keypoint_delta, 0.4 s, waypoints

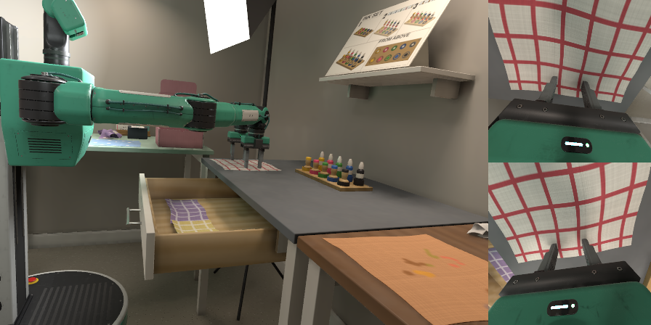R 56 223 1274, 0 100 0, 94 0 33, 49. L -8 224 1448, -1 100 0, -95 0 -32, 49. Base. Camera 1040, 1 17 99, 100 -8 0

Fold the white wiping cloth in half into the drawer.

R499502500501500499501500500 L500502500500500500500500501 B500500500
